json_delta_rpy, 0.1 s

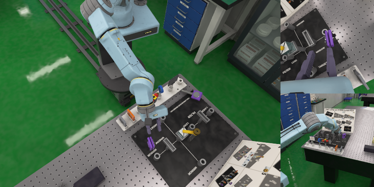R 804 -149 124, 68 -8 -73, -12 -99 0, 32. Camera 1010 -309 860, -44 22 -87, 40 92 3

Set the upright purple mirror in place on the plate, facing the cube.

{"arm": {"position": {"x": -1.7, "y": -5.0, "z": -8.7}, "rotation": {"roll": -0.3, "pitch": -0.3, "yaw": 0.4}}}
